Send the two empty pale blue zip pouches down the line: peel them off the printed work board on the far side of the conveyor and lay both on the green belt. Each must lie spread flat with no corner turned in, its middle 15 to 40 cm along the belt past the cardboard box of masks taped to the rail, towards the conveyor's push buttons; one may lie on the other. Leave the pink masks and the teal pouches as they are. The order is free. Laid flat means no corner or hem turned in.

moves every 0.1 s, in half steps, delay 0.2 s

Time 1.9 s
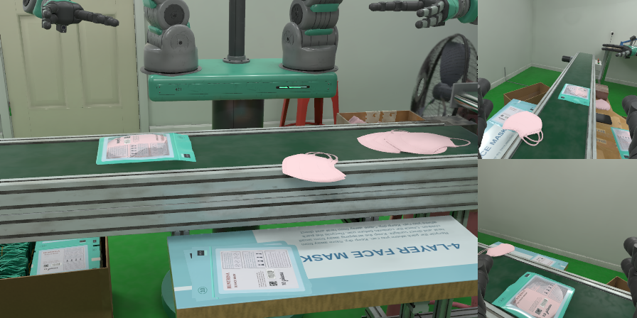C521 R414538558558507419420490441126t500425646i512574647m488574647e373479648 L585530557410507456456494590126t500575645i512426647m488426647e640492640

hold
R505504485505500502500
R515510462510502504500
R531516438518504506500
R543522420522506506500
R552528412526508506500e547484429
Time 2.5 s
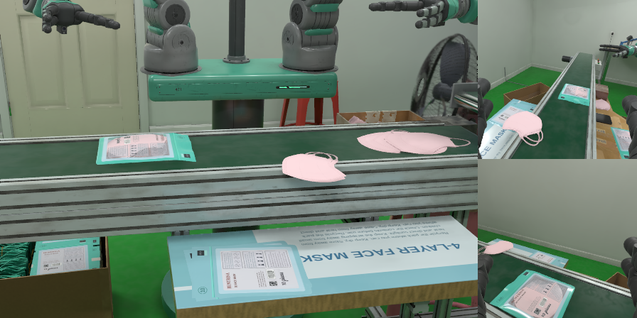C521 R416539553558512419419492441126t500425646i512574647m488574647e375478645 L585530557410507456456494590126t500575645i512426647m488426647e640492640

R559532411529508508500
R564534418530508509500
R568534423532508510500
R574536427532510510500
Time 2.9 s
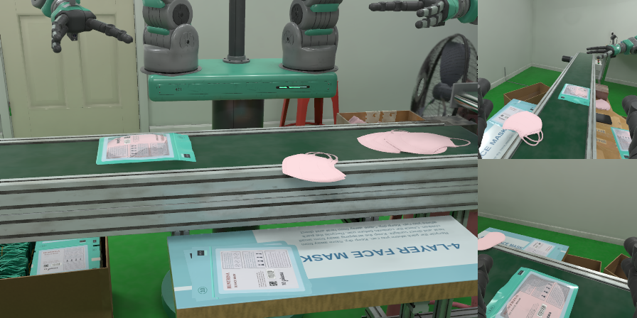C521 R426545536554529421418498443126t500425646i512574647m488574647e383475631 L585530557410507456456494590126t500575645i512426647m488426647e640492640

R577536429532510510500e592474414
R580538432532512510500
R581540434533512512500
R584542435532512510500
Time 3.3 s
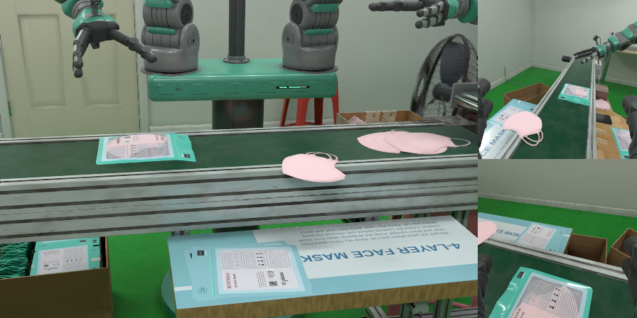C521 R441553521547550427415505448126t500425646i512574647m488574647e398471614 L585530557410507456456494590126t500575645i512426647m488426647e639492640

R584538435529512512500
R586540436526512511500e656496417
R586538435524514512500e648510424
R584542435523514510500e641524432
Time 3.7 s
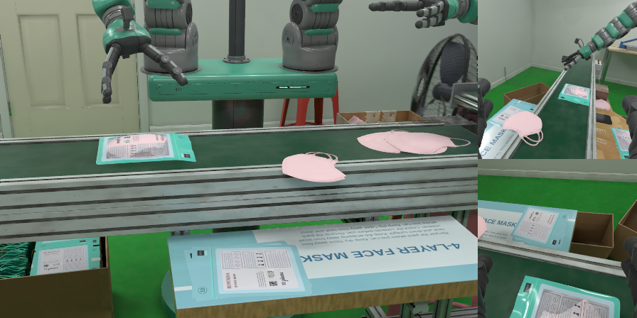C521 R457562508537568437411509456126t500425646i512574647m488574647e426466595 L585530557410507456456494590126t500575645i512426647m488426647e639492640

R584546435522514511500e634538436
R581552439517516510500e622550444
R581556439515516509500e606560448
R577560440513516510500e589570448
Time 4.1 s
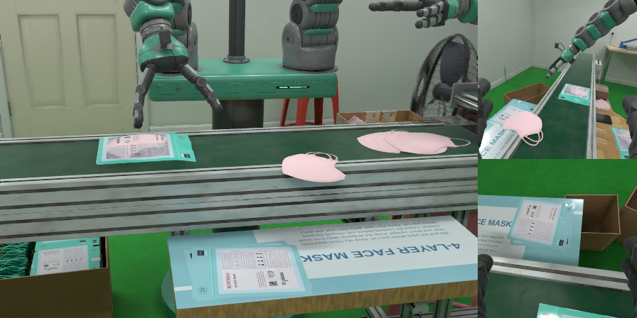C521 R476572493525581447406508467126t500425646i512574647m488574647e462474577 L585530557410507456456494590126t500575645i512426647m488426647e640492640

R572566443513514510500e569576448
R567568442510514509500e552582448
R564572446509514507500e536586444
R559572450507514508500e525586444
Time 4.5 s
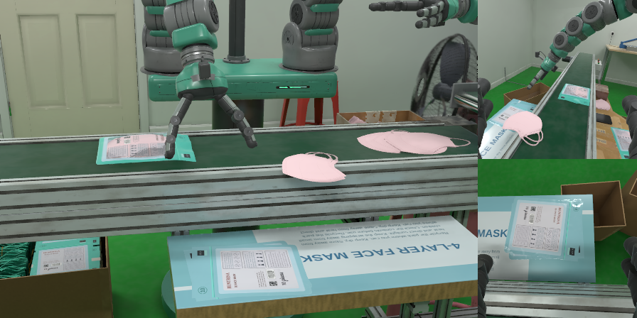C521 R491585481514587453403504478126t500425646i512574647m488574647e477489566 L585530557410507456456494590126t500575645i512426647m488426647e640492640

R554574452505514507500e520588444
R549572456505514507500e520584444
R542564459503512507500
R529552466503510507500
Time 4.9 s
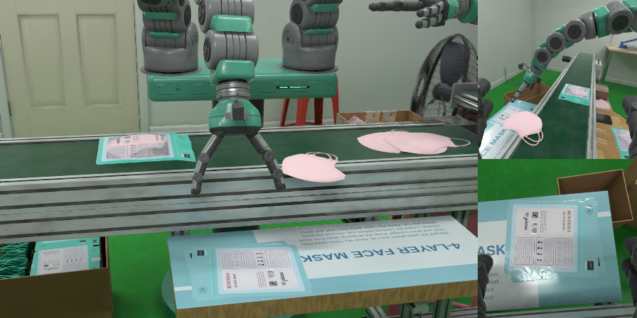C521 R503599472505590457401499487126t500425646i512574647m488574647e482506555 L585530557410507456456494590126t500575645i512426647m488426647e640492641

R514530481
hold
hold
hold
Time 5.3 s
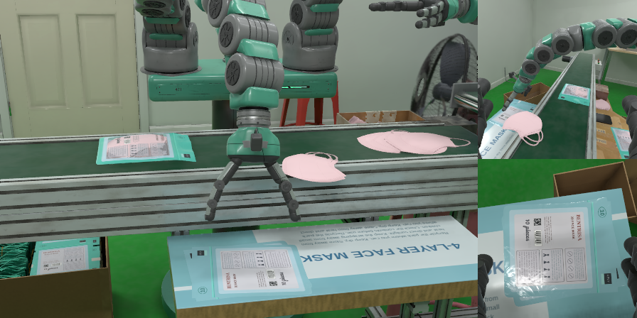C521 R507606467500591458400496492126t500425646i512574647m488574647e484516549 L585530557410507456456494590126t500575645i512426647m488426647e639492640

R498532490503502501500
R499562481507502501500
R499582477511500500500
R496584480511500500500
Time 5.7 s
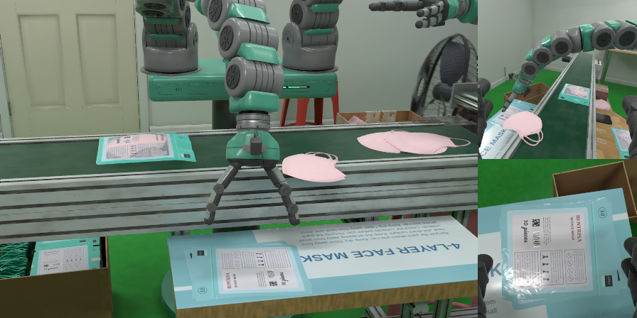C521 R507611465500592460400496492126t500425646i512574647m488574647e484522546 L585530557410507456456494590126t500575645i512426647m488426647e640492640

R497562482506500500500
R498542490504500500500
R500530496
R499524498
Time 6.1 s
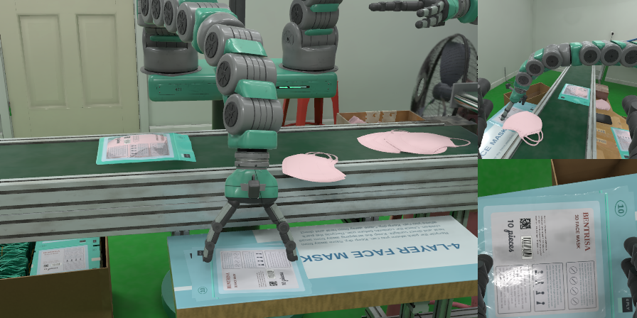C521 R506624462500594466400497492126t500425646i512574647m488574647e482535541 L585530557410507456456494590126t500575645i512426647m488426647e640492640

R500514500
hold
hold
R498504501t500502501i500499501m500499501
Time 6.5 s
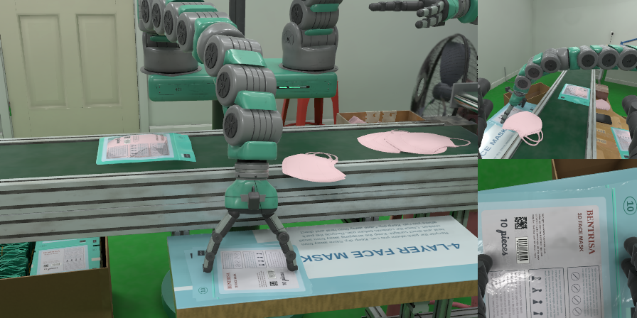C521 R506628462500594466400497492126t500425645i512574647m488574647e482540540 L585530557410507456456494590126t500575645i512426647m488426647e640492640

Rt500506502i500496501m500496501
Rt500510503i500493502m500493502
R500504500i500493502m500492502
Rt500509503
R498506501t500508503i500497501m500494502
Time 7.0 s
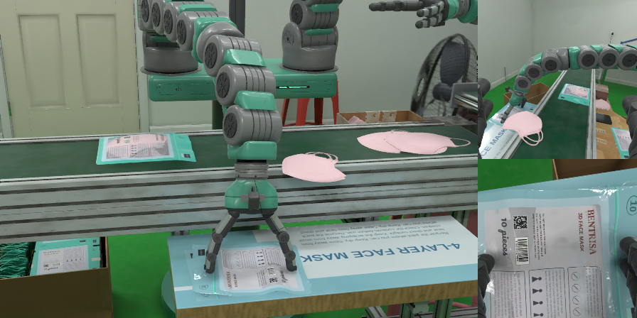C521 R506628462500594466400497492126t500428646i512569648m488571647e482540540 L585530557410507456456494590126t500575645i512426647m488426647e640492640

Rt500508502
Ri500498500
hold
Rt500506501m500494501
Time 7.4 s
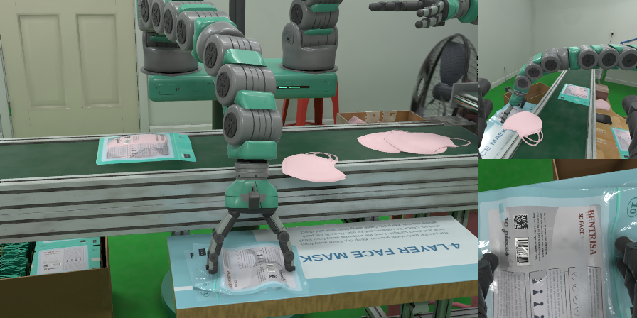C521 R507627462500594466400497492120t500431647i512566649m488569648e482539540 L585530557410507456456494590126t500575645i512426647m488426647e640492640

Rt500506501i500499500
Rt500507501i500498500m500494501
Rm500494501
Rt500507501i500498500
Rm500494501
Rt500513502i500494500m500490502
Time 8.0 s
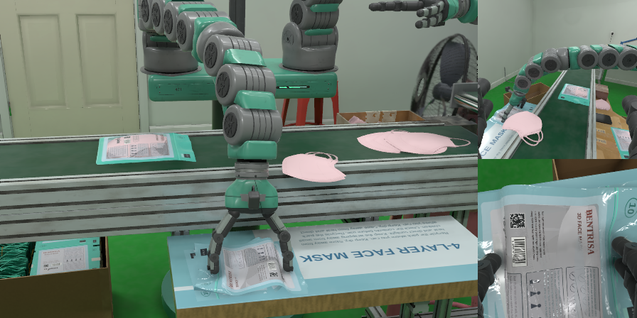C521 R506627462500594466400497492113t500434647i512562649m488566648e482540540 L585530557410507456456494590126t500575645i512426647m488426647e640492640

Rt500515502i500492500m500488502
Rt500515501i500493500m500488501
Rt500513501i500495500m500488501
Rt500512500i500495499m500489500
Rt500511500i500495499m500489500
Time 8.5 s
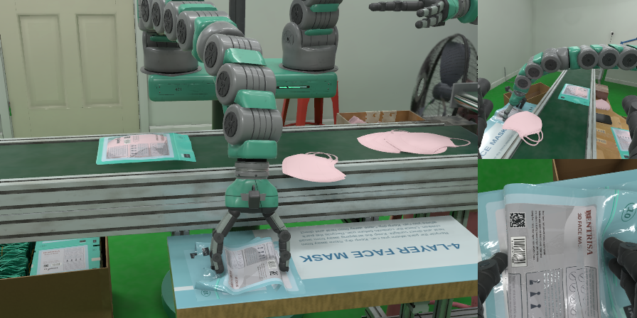C521 R506627462500594466400497492097t500443648i512554649m488560648e482539540 L585530557410507456456494590126t500575645i512426647m488426647e640492640

Rt500512499i500495499m500489500
Rt500512499i500494499m500488500
R498510501501500502500t500511499i500494499m500488500
Rt500509499i500495499m500488500
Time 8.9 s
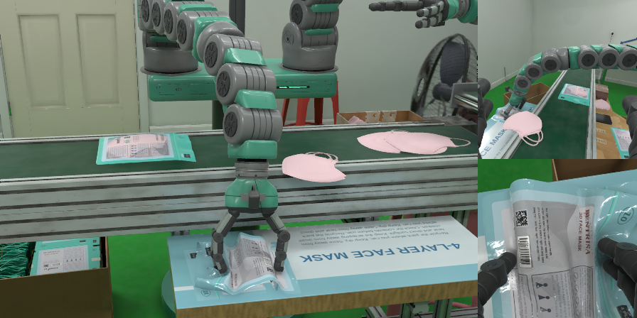C521 R506627462500594466400497492083t500451647i512548648m488554648e482539540 L585530557410507456456494590126t500575645i512426647m488426647e640492640

Rm500490499
Rt500505499
R501508502501500502500t500502500i500500499m500494500
Rt500499500i500502500m500497500
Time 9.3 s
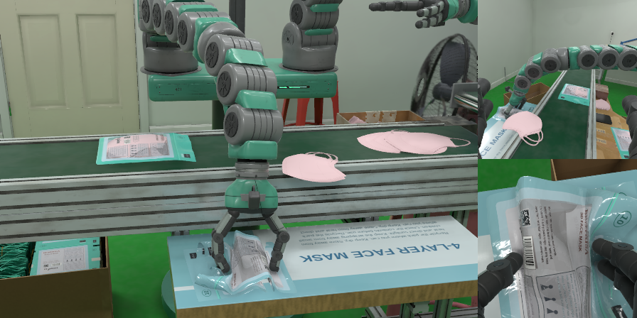C521 R506627462499594466400496492072t500456646i512542647m488548647e482540540 L585530557410507456456494590126t500575645i512426647m488426647e640492640

Rt500496500i500505500m500499500
Rt500498500i500502500m500497500
Ri500502500
R501508502501500502500t500501500i500499500m500497500
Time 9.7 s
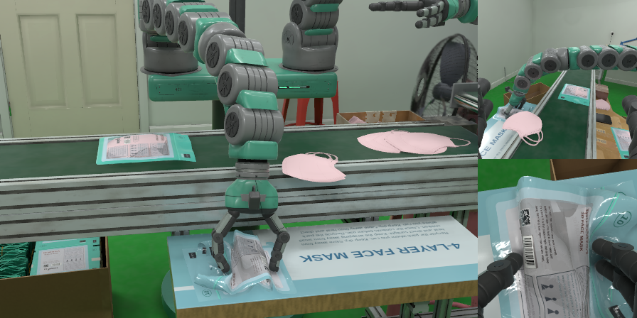C521 R506627462498594466400495492072t500456646i512543647m488547646e483540540 L585530557410507456456494590126t500575645i512426647m488426647e640492640

Rt500502500i500498500m500494500
Rt500503500i500497500
R501508502t500504500i500496500
Rt500505500i500496500m500495500
R501508502500500504500i500495500m500494500
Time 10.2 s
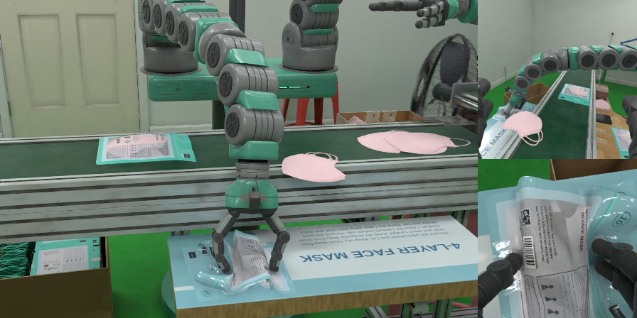C521 R506628462498594466400495492070t500456645i512541647m488546646e483540540 L585530557410507456456494590126t500575645i512426647m488426647e640492640

Rt500505500i500495499m500493500
Ri500495500m500489501
R498508501t500507500i500495500m500494500
Rt500511500i500495500m500495500
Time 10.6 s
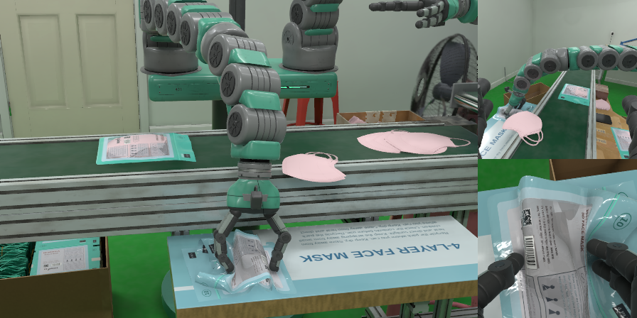C521 R506627462497594465400494492064t500458645i512536647m488542646e484540540 L585530557410507456456494590126t500575645i512426647m488426647e640492640

Ri500497500m500495500
Rt500505500m500495500
Rt500505500m500495500
Rt500505500m500495500
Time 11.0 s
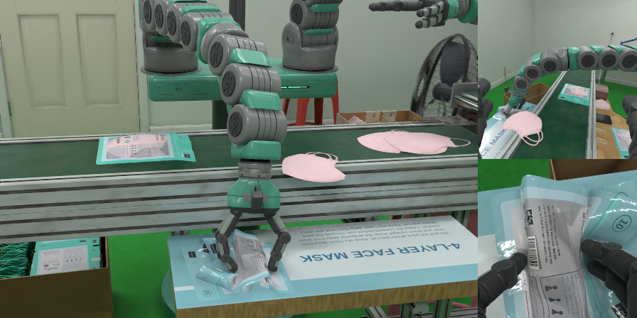C521 R507627462497594466400494492055t500462645i512531647m488538647e484540540 L585530557410507456456494590126t500575645i512426647m488426647e640492640

Rm500495500
Rm500495500
Rm500495500
Rm500495500
Rt500502500m500495500
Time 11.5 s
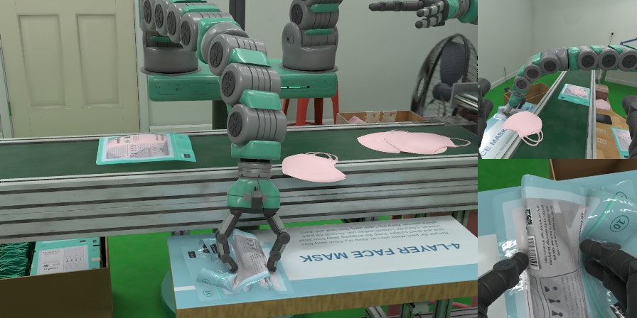C521 R506627462497594466400494492053t500462646i512530647m488535647e484540540 L585530557410507456456494590126t500575645i512426647m488426647e640492640

Rt500506499i500496499m500496499
Rt500512498i500492498m500491498
Rt500518496i500488497m500487497
Rt500516497i500490498m500487498
R501508502501500502500t500513497i500491498m500488498
Rt500511498i500491499m500488499
Rt500510498i500492499m500489499
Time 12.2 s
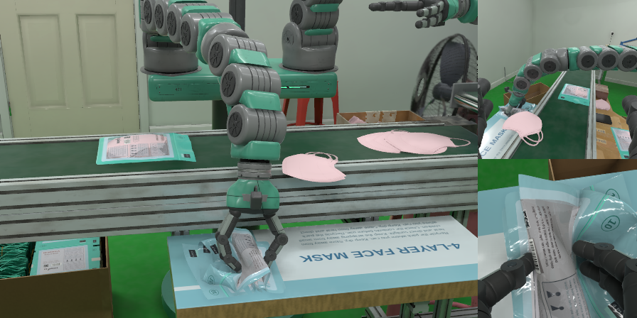C521 R506628462497594466401494492035t500474643i512522644m488529645e484540540 L585530557410507456456494590126t500575645i512426647m488426647e640492640

Ri500492499m500489499
R501508502t500508499i500493499m500489498
Rt500507499i500493499m500488498
Rt500507499i500493499
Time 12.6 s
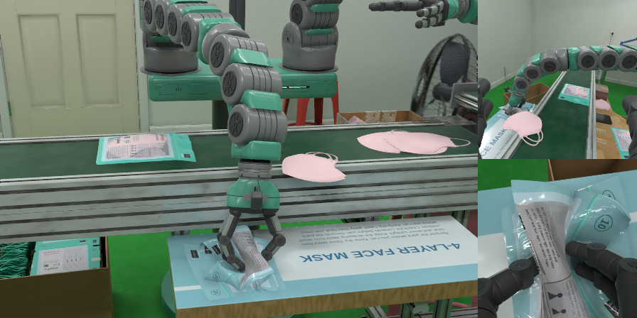C521 R506627462496594466401493492021t500482642i512515644m488524645e484540540 L585530557410507456456494590126t500575645i512426647m488426647e640492640

R501506502t500507498i500493498m500489498
Rt500507498i500493498m500489498
Rt500506498i500494498m500490498
R501504502t500506498i500494498m500491498
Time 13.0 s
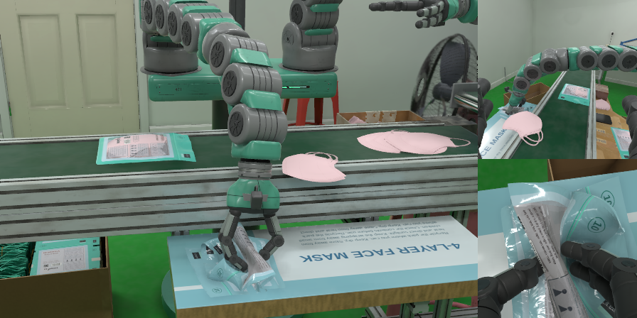C521 R506627462496594466401493492011t500487642i512511644m488519645e484540540 L585530557410507456456494590126t500575645i512426647m488426647e640492640

Rt500507498m500491498
R500502500i500495499
Rt500507498i500494499
R500502500t500507498m500493499
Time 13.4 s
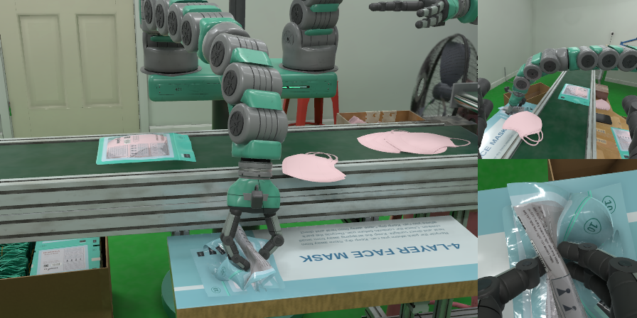C521 R506627462496594466401493492006t500488642i512508644m488513644e484540540 L585530557410507456456494590126t500575645i512426647m488426647e640492640

R501500502t500508497i500494498m500493498
R501494502i500494498
R500484500t500509497i500493498m500493498
R500458500t500507497i500494498m500494498
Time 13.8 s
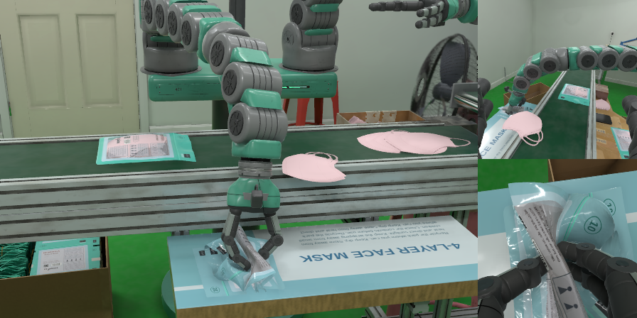C521 R506627462496594466401493492004t500489643i512507644m488511645e484540540 L585530557410507456456494590126t500575645i512426647m488426647e640492640

R500428500t500503500i500497500m500498500e494456507
R500402500t500500501i500498500m500500501
R498388501t500501500m500499500
R502382504t500504498i500495498m500496499
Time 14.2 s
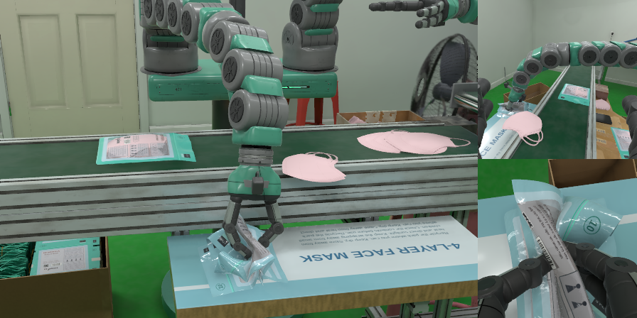C521 R506619462496594466401493492002t500489643i512507645m488510644e484534541 L585530557410507456456494590126t500575645i512426647m488426647e640492640

R499380507t500506498i500494498m500495498
R497380514t500508497i500493497m500494498e494428518
R496384521t500509497i500492497m500493498
R495394524t500511495i500491496m500492497
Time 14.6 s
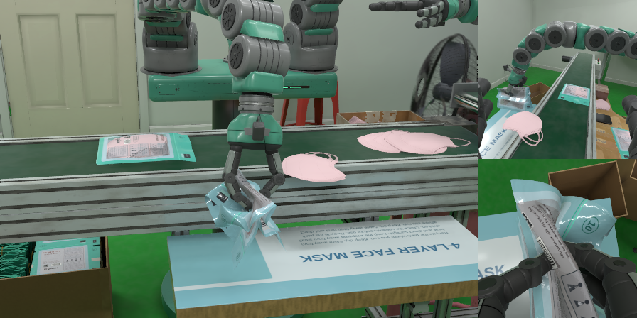C521 R506595463496594465401493492002t500489643i512506645m488510645e483518544 L585530557410507456456494590126t500575645i512426647m488426647e640492640

R496408523i500490496
R496444517m500492497
Rt500507497i500493497m500495498
Rt500503499i500496498m500498499
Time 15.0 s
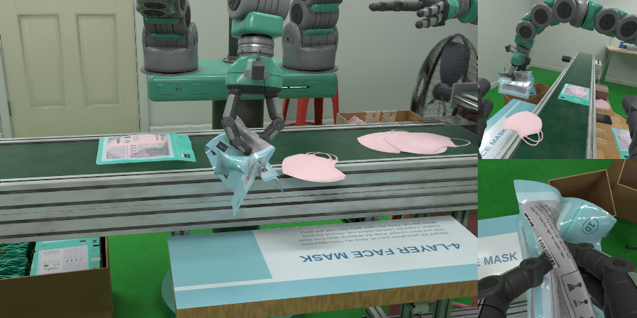C521 R505571468496594465401493492001t500490644i512506646m488509645e482500550 L585530557410507456456494590126t500575645i512426647m488426647e640492640

Ri500496499
hold
hold
hold
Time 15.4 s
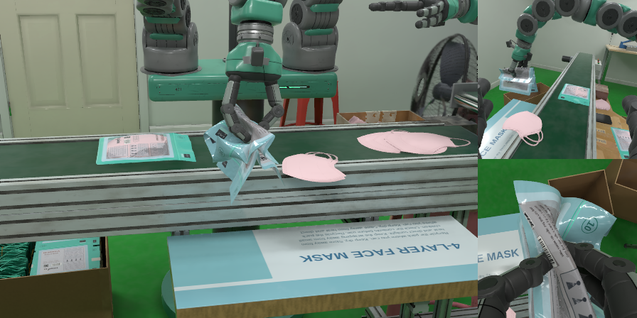C521 R505570468496594466401493492002t500489644i512506646m488509645e482501550 L585530557410507456456494590126t500575645i512426647m488426647e640492640

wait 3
R499498524500498500500e491486519
R496498549500494500500e490462545
R491498562500492500500t500505498i500495498m500497499e501442560
R490498565502492499500t500506498i500494498m500496499
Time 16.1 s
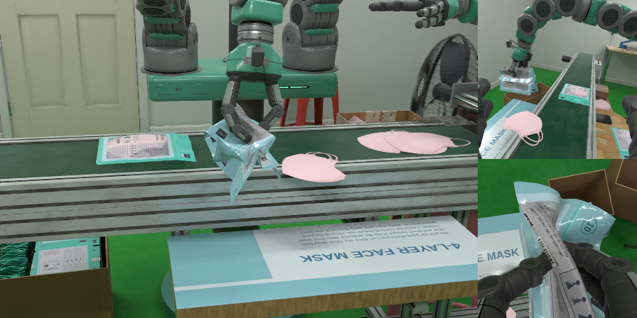C521 R505570470496594466401493492002t500489644i512506646m488509645e481500551 L585530557410507456456494590126t500575645i512426647m488426647e639492640

R489498567502494499500t500507497i500493497m500495498
R492498570502494499500t500509496i500492496m500493497
R491496577500492500500t500508497i500493497m500494498
R490498586501490502500t500509496i500492496
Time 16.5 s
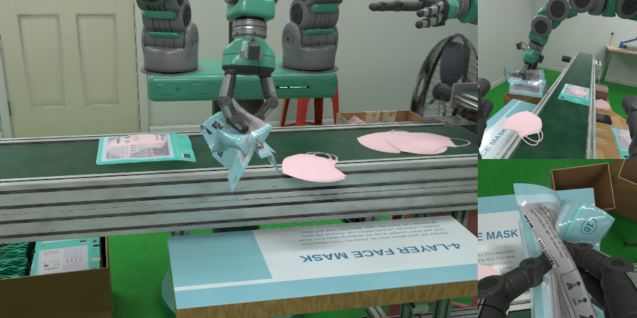C521 R503570483498594466401493486001t500489644i512506646m488509645e484488564 L585530557410507456456494590126t500575645i512426647m488426647e640492640

R488498591501490502500t500511496i500491496m500492498
R490498597503490501500t500512494i500489495m500491496
R489498604503490501500
R488498609503488501500m500491496
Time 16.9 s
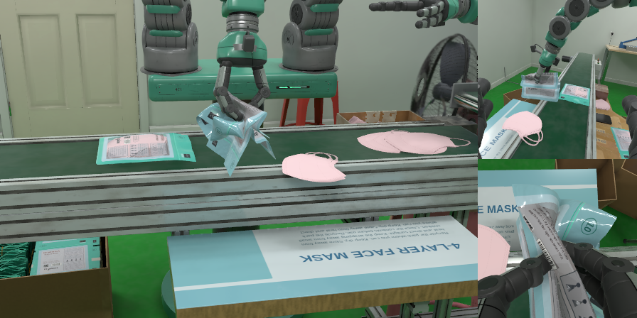C521 R501570500500594465402493480001t500490644i512506646m488509646e491478581 L585530557410507456456494590126t500575645i512426647m488426647e640492640

R487502611503488501500
R491502610503488501500
R495512599503488501500
R504524578t500512495
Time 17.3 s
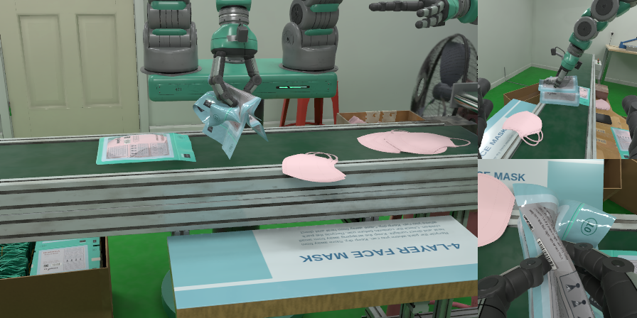C521 R498570524504594465404493472000t500490644i512506646m488508645e494466602 L585530557410507456456494590126t500575645i512426647m488426647e640492640

R515542552503494501500
R525552529t500511496i500490496m500493497
R527558517t500506498i500494498m500496499
R525554509t500504498i500495498m500497499
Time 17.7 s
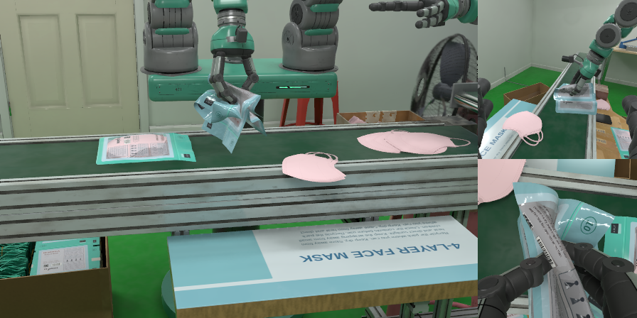C521 R499576539506594466406493466000t500490644i512506646m488508646e494466607 L585530557410507456456494590126t500575645i512426647m488426647e640492640

R519542505t500505498i500494498
R510520503
hold
hold
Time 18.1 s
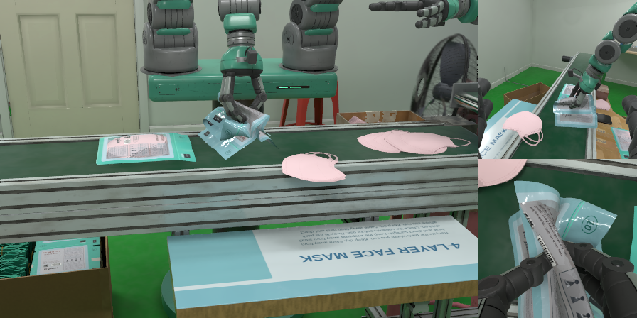C521 R503585540505594466406493466001t500489644i512506647m488509646e498471605 L585530557410507456456494590126t500575645i512426647m488426647e640492640

hold
hold
R499500492
R497502488t500504499i500497498m500498499
R497504488t500497500i500506499m500505500
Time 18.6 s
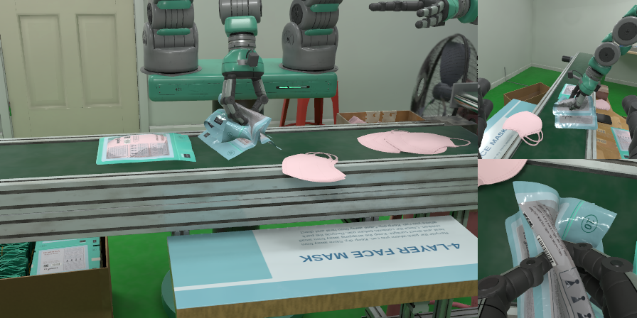C521 R504585540506594466406493466001t500489645i512506647m488509646e498471604 L585530557410507456456494590126t500575645i512426647m488426647e640492640

R499504492t500498501i500506500m500503501
R498504494t500491501i500512501m500509501
R499504498t500496501i500506501m500503501
R500504500t500492500i500508500m500507500
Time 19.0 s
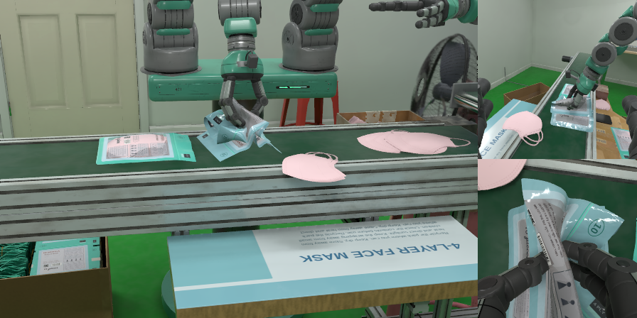C521 R503586538506594466406493466007t500487645i512511646m488512646e498472602 L585530557410507456456494590126t500575645i512426647m488426647e640492640

Rt500498500i500502500m500502500
R500504500t500494500i500506500m500507500
R500504500t500498500i500502500m500502500
R500504500t500493500i500507500m500507500
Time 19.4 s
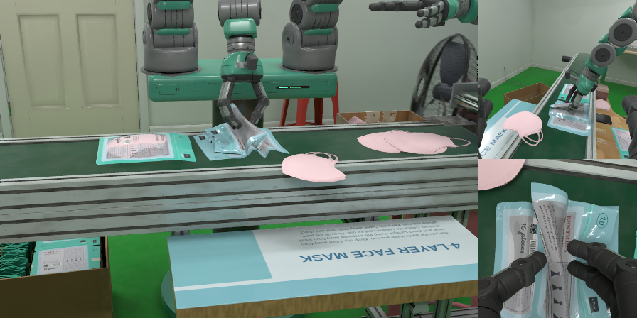C521 R503587538506594466406493466022t500480646i512519647m488519647e497473602 L585530557410507456456494590126t500575645i512426647m488426647e640492640

Rt500499500i500502500m500502500
R500504500t500494500i500507500m500507500
Rt500498500i500502500m500502500
R500504500t500493500i500507500m500507500
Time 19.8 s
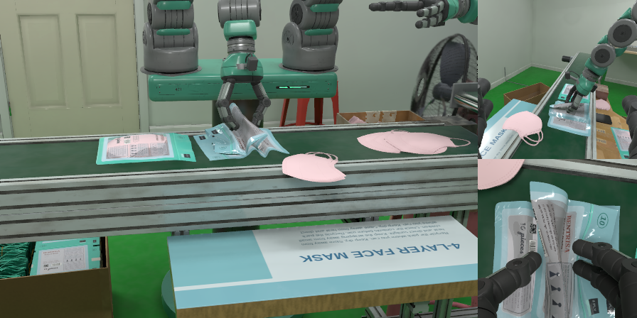C521 R503587538506594466406493466032t500475646i512524647m488524647e497473601 L585530557410507456456494590126t500575645i512426647m488426647e640492640

R500504500t500498500i500502500m500502500
Rt500494500i500507500m500506500
R501504502t500499500i500502500m500502500
Rt500493500i500507500m500507500
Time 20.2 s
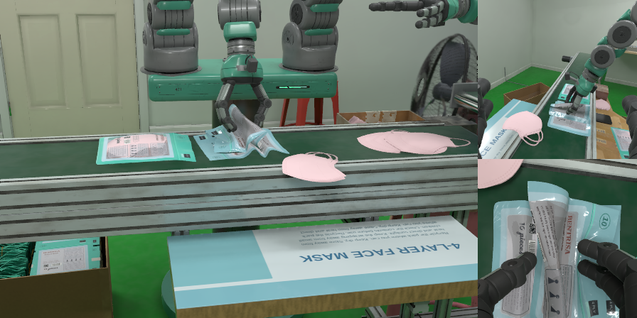C521 R503588538506594466406493466041t500470646i512528647m488528647e497473601 L585530557410507456456494590126t500575645i512426647m488426647e640492640

R500504500t500498500i500501500m500502500
Rt500493500i500506500m500507500
R498504501t500498500i500502500m500502500
R500502500501500497500t500493500i500507500m500507500
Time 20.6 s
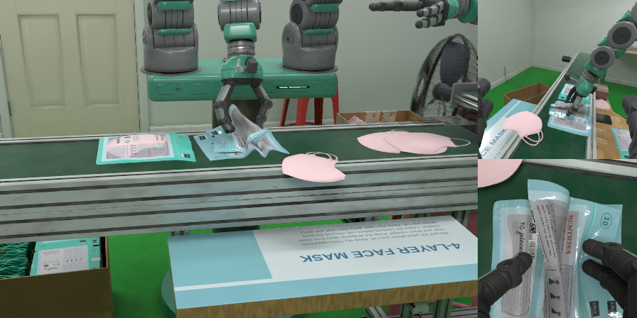C521 R503589538506594466406493466050t500466646i512533647m488533647e498474601 L585530557410507456456494590126t500575645i512426647m488426647e640492640

R500504500t500498500i500502500m500502500
Rt500494500i500507500m500507500
Rt500490500i500511500m500511500
R500502500
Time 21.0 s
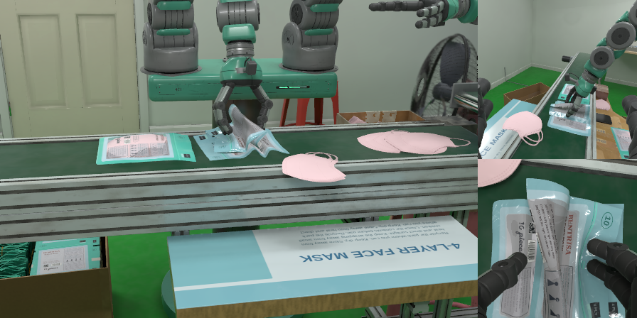C521 R503589538507594467406495466060t500461646i512538647m488538647e496474600 L585530557410507456456494590126t500575645i512426647m488426647e640492640

hold
hold
hold
Rt500503500i500498500m500498500
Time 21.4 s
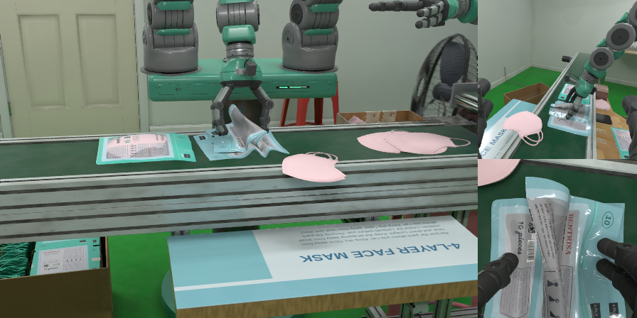C521 R503590538507594467406495466080t500451646i512548647m488548647e496474599 L585530557410507456456494590126t500575645i512426647m488426647e640492640

R498500501t500509500i500492500m500493500
Rt500512500i500489500m500489500
R496500500i500489500m500489500
Rt500509500i500489500m500488500
R497502499t500503499i500497499m500497499
R498502501499500503500t500514497i500489498m500490498
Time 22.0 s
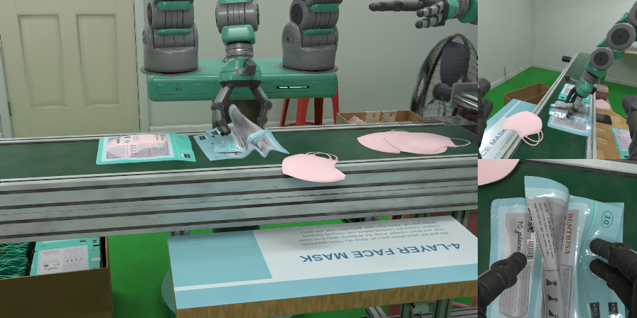C521 R503590538507594467406495466061t500461646i512539647m488539647e496474599 L585530557410507456456494590126t500575645i512426647m488426647e640492640

R496502502t500503500i500497500m500497500
R497502499t500510498i500492499m500491499
R497504499t500497501i500501501m500500501
R497504499
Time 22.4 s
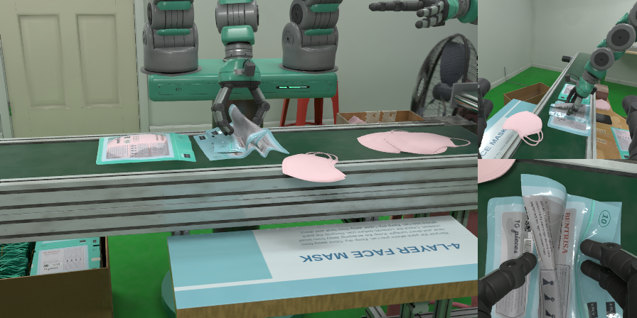C521 R502590538506594466406493466041t500472644i512529646m488530646e496474600 L585530557410507456456494590126t500575645i512426647m488426647e640492640

R498504501
R497504499m500502500
R497506499
R497512499
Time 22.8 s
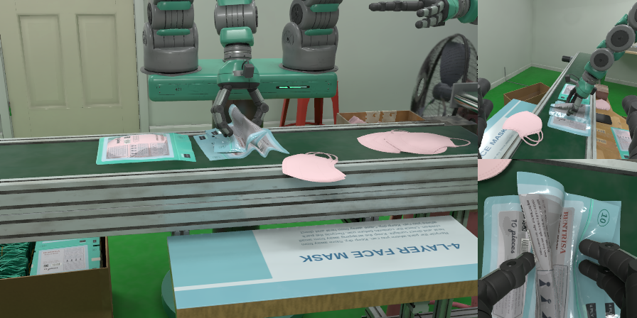C521 R501591538506594466406494466043t500470645i512530647m488529647e496475599 L585530557410507456456494590126t500575645i512426647m488426647e640492640

R500518500
R500522500
R500520500
R500516500
